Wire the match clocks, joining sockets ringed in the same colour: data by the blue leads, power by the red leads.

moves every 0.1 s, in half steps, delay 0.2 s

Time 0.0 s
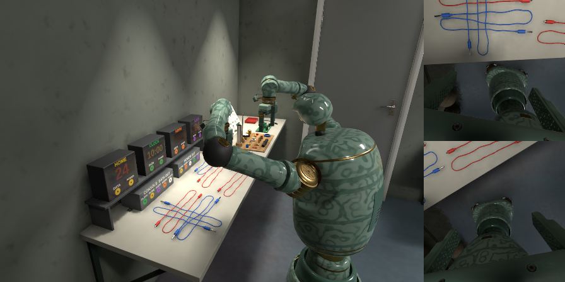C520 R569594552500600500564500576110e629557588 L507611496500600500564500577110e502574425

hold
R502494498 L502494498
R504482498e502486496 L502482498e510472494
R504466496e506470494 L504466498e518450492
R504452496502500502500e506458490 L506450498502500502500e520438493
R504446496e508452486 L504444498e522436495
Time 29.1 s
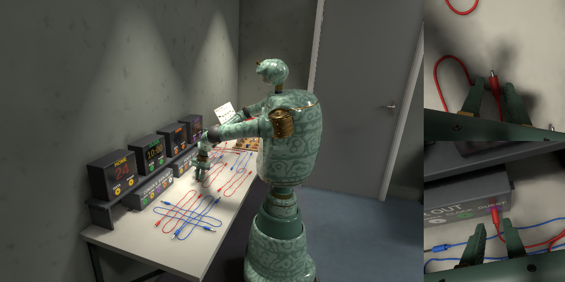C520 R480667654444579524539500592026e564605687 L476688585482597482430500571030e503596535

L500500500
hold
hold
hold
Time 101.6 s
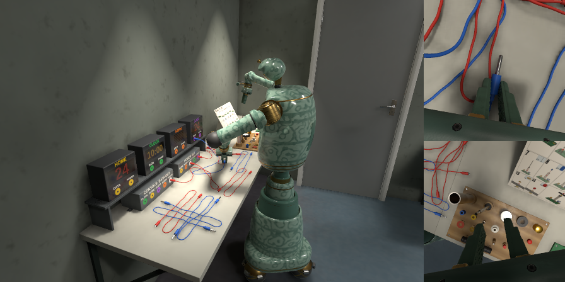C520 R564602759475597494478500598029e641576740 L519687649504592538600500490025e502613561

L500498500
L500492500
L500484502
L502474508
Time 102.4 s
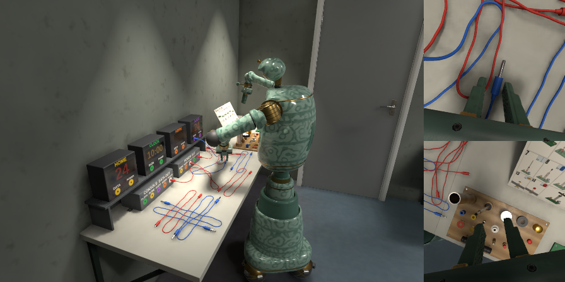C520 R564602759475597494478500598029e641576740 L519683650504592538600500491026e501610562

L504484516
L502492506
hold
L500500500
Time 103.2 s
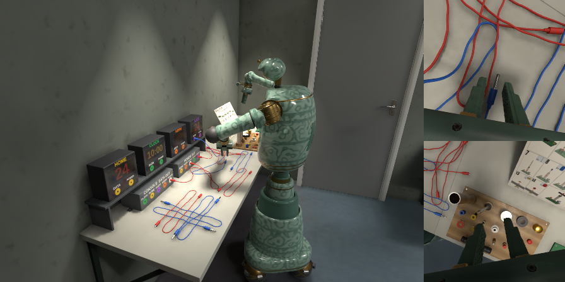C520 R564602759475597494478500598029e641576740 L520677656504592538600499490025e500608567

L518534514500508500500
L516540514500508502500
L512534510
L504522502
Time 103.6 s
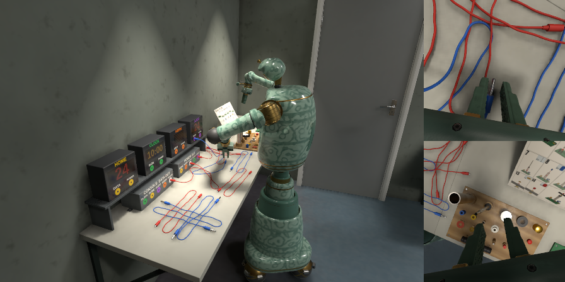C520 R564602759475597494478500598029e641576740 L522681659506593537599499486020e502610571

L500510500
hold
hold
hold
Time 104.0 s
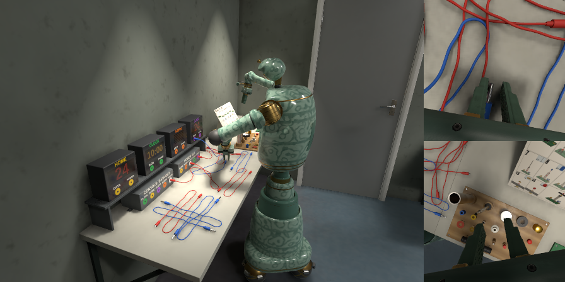C520 R564602759475597494478500598029e641576740 L524687660506593537599500484020e504613573

L502500498
L502504498
L500506498
L500508500
L500500500
hold
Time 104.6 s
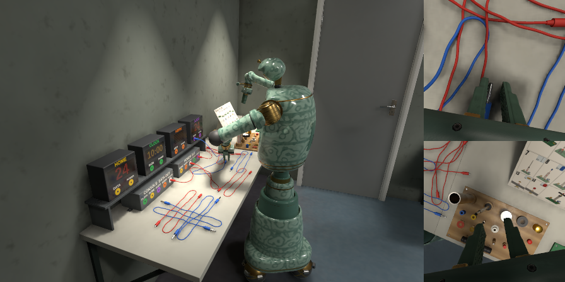C520 R564602759475597494478500598029e641576740 L524687660506593537599500484020e504614572

hold
hold
hold
hold
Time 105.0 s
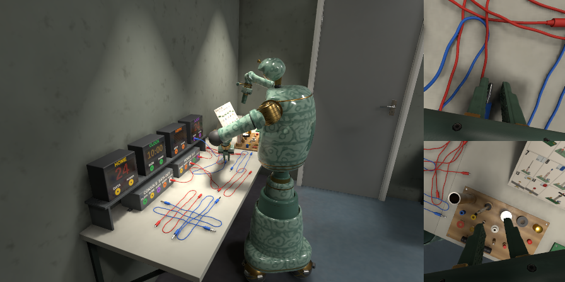C520 R564602759475597494478500598029e641576740 L524687660506593537599500484020e504614572

L500498500
hold
L504498498
L510498496
L508500496
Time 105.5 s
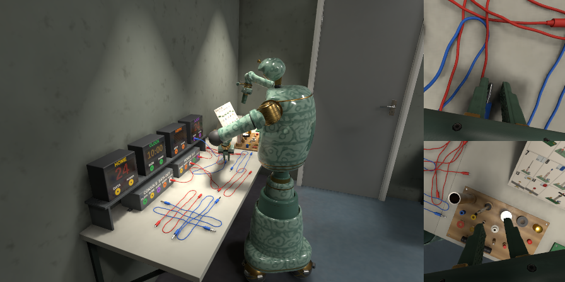C520 R564602759475597494478500598029e641576740 L524687660506593537599500484020e504613572

L504500498
L502502500
L500504500
L494504500
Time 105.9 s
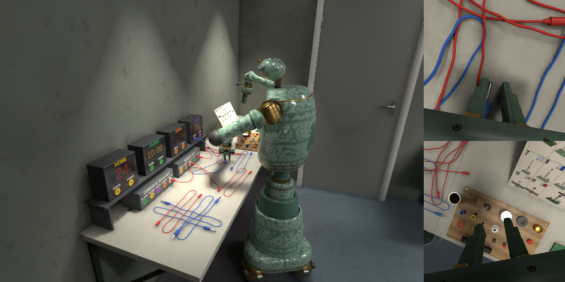C520 R564602759475597494478500598029e641576740 L525687659506593537599500484020e504614572

L486502500
L482498500
L484498498
L494498490
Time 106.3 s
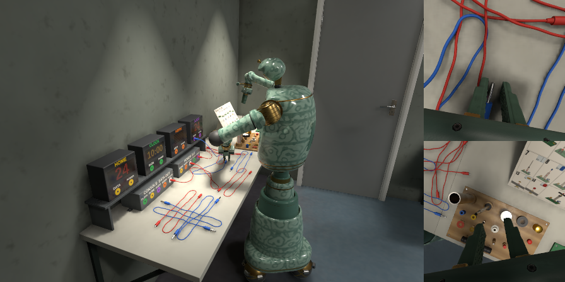C520 R564602759475597494478500598029e641576740 L524688659506593537599500484020e505614572

L503500480
L501500474
L497500470
L497500470
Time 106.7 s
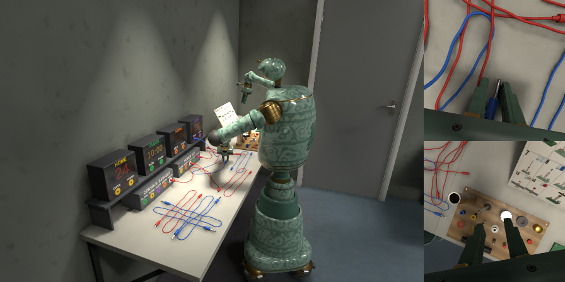C520 R564602759475597494478500598029e641576740 L522688657506593537599500484020e504614570

L497500472500500498500
L496498482
L500498494
hold
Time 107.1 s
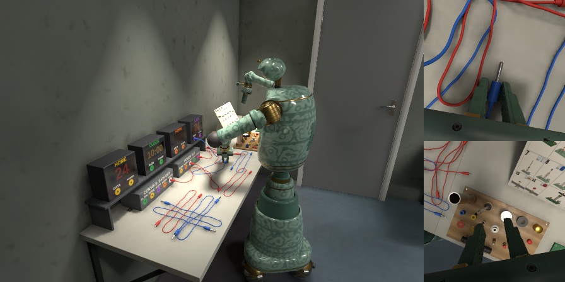C520 R564602759475597494478500598029e641576740 L521688651506593537599500484020e502613564

hold
L500500496
L500500494
hold
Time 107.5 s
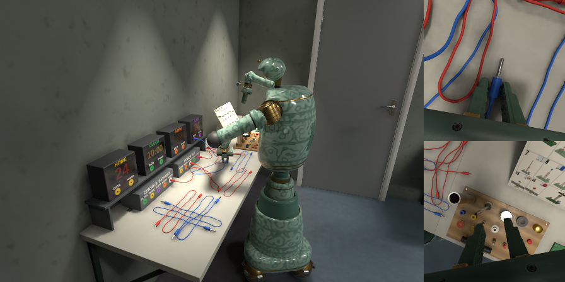C520 R564602760475597494478500598029e641576740 L521688651506593537599499484020e502613563

L502500498
L502500500500500500480
hold
hold
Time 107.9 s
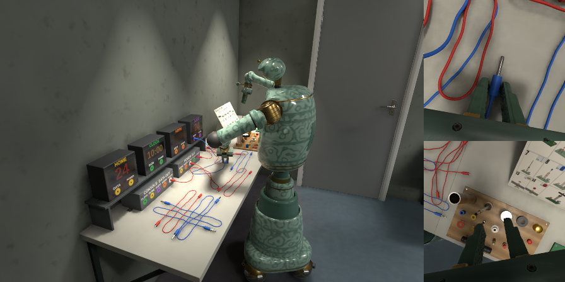C520 R564602759475597494478500598029e641576740 L521688650506593537599499484020e502613562

hold
R502500500 L500498500
R506510500 L500492498
R514522502 L500482498
R526538505 L498468494500498502500
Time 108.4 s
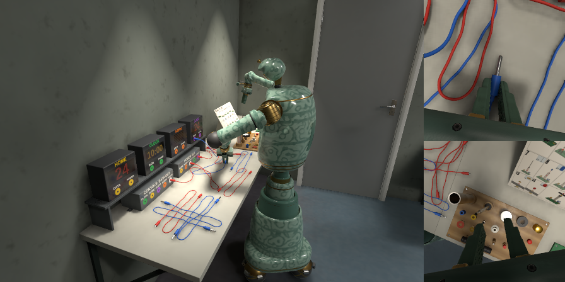C520 R564602759475597494478500598029e641576740 L521688650506593537599499484013e502613563

R536556507 L492458488500496500500
R546572509 L479450471500490500500
R554582513 L467446455500484500500
R556586513 L456446439500480500500
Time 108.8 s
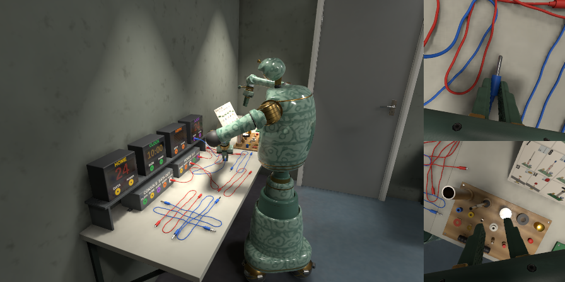C520 R569611761475597494479500598029e649569737 L521682649505593537599500486013e500610561

R554586513 L448448429500476500500
R554586513 L444450424500474500500
R554586513500500500500 L442456422498474500500
R554586513 L440462420498472498500
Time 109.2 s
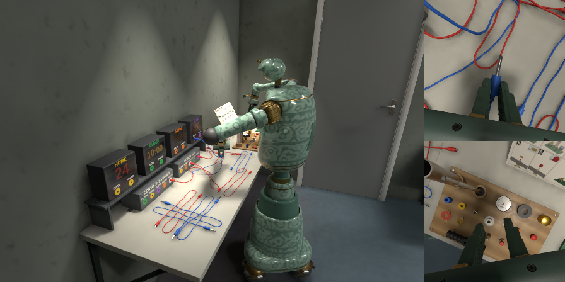C520 R580629764474597494479500598029e656562732 L511670636500592538600500501013e497602546

R552584513 L438472418500472498500
R548576511 L436484416500472500500
R542566509 L434492414500470500500
R530546507 L434498414498470500500e528476433
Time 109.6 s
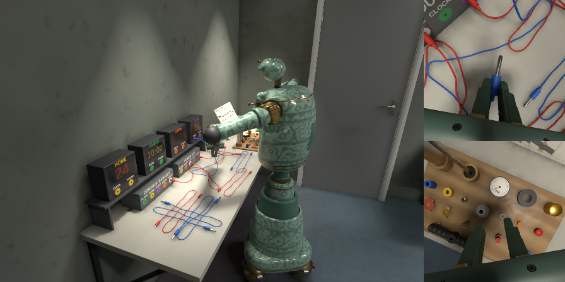C520 R591648768474597494479500598029e657563732 L499662619493593537598499521013e499595528

R520528505 L434500412498470500500e530476437
R510512502 L432500412500470502500e532480443
L434500412500470502500
L434500412500470500500
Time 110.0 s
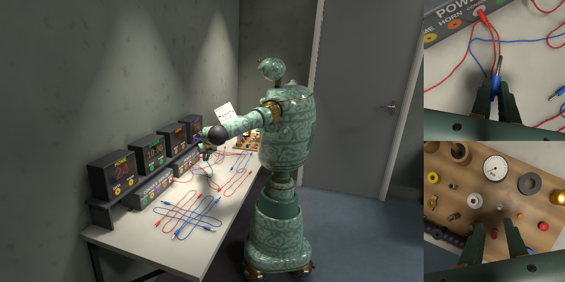C520 R598659770475597495479500598029e656565733 L485661600485593534591499542013e505590513

R500500500 L434500412500470500500
L434500412500470500500
L436504412498470500500
L440512410498470500500
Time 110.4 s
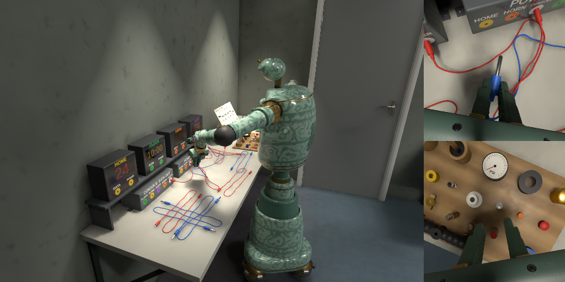C520 R598660770475597495479500598029e656565733 L471661581477593530579499561013e512587502

L444518410500470502500
L448526409500470502500
L452534409500472500500
L452538413500472500500
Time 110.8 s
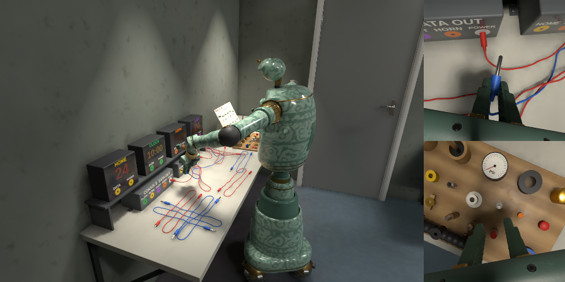C520 R598660770475597495479500598029e656565733 L458664562472593524564499577013e517586497

L450534423498474502500
L448532443498480502500
L449532465500486500500e475512527
L454528487500492500500
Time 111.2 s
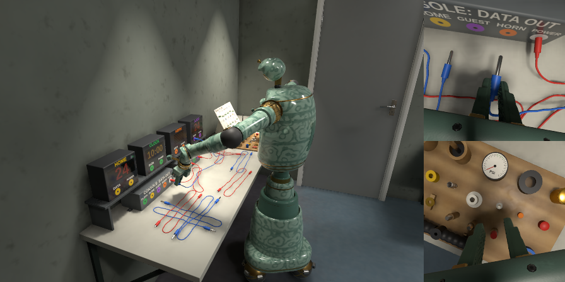C520 R598660770475597495479500598029e656565733 L447672543467593518547500588013e519587496

L462524503
L476520507498498502500
L488512506
L496506502
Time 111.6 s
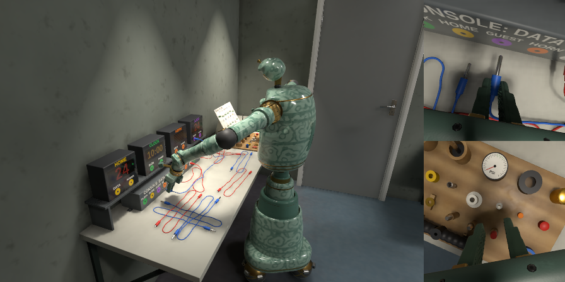C520 R598660770475597495479500598029e656565733 L438678539466593516541499591013e513591503

hold
hold
hold
L500498500502500500500
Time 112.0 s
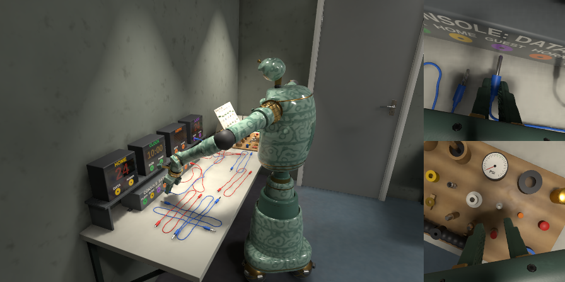C520 R598660770475597495479500598029e656565733 L436680540465593515540500592013e512592505

L496498500
L492500500502500502500
L490500502
L490500504
L490498504
